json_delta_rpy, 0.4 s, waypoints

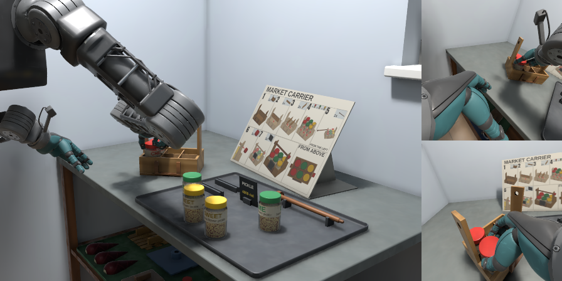R 455 -91 93, 32 54 -78, 86 -51 0, 44, tips 15 16 124, 24 74 125, 6 76 126, -10 43 56. L 192 -81 84, 40 -56 -72, -71 -69 15, 96, tips 15 12 123, 21 -106 124, 4 -106 125, -13 -107 122. Base. Camera -543 -1120 474, 76 60 -25, 62 -78 0

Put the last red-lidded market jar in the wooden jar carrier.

{"right": {"position": {"x": 0.2, "y": 0.0, "z": -8.3}, "grip": 0.31, "thumb": {"thumb_x": 1.5, "thumb_y": 21.0, "thumb_z": -4.0}, "index": {"index_x": -1.0, "index_y": -10.1, "index_z": -1.9}, "middle": {"middle_x": -0.4, "middle_y": -11.2, "middle_z": -3.5}, "ring": {"ring_x": 0.0, "ring_y": 0.1, "ring_z": 0.0}}, "left": {"position": {"x": 0.1, "y": 0.3, "z": -0.3}, "rotation": {"roll": 0.2, "pitch": 0.2, "yaw": -0.1}}, "base": {"forward": -0.2, "left": 0.0, "turn_left": 0.0}}
